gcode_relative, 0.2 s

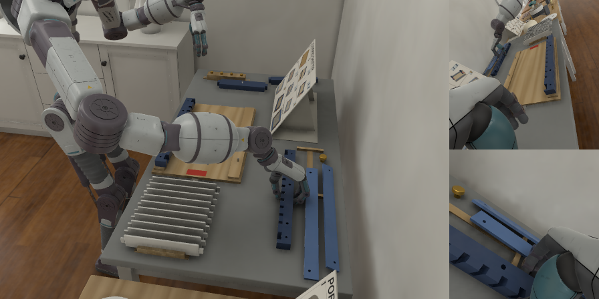R 800 -312 821, 0 0 -100, 100 0 0, 33, tips 21 31 153, 29 85 155, 6 85 155. L 344 430 987, 0 -1 -100, -47 89 -1, 55, tips 22 -20 153, 30 -95 155, 6 -96 154. Base. Camera 757 -1329 1736, -13 80 -59, 99 16 0

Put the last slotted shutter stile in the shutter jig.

T1 G91 G1 X-4.0 Y1.4 Z22.1 A0.0 B0.0 C0.0 S18.8
T1 M100 (middle) 0.0 -1.1 -0.6
T2 G91 G1 X0.0 Y0.0 Z0.0 A0.0 B0.0 C0.0 S54.9
